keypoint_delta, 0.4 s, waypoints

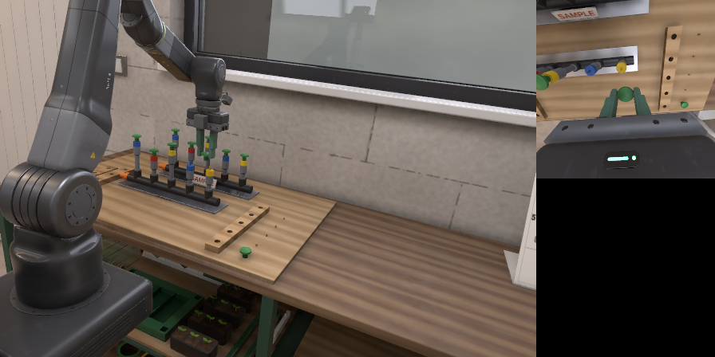R -147 314 1039, 0 100 -1, 91 0 -42, 27. Base. Camera 508, 3 34 94, 100 -10 0

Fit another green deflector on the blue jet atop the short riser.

R451501556502500499494501503 B501500500
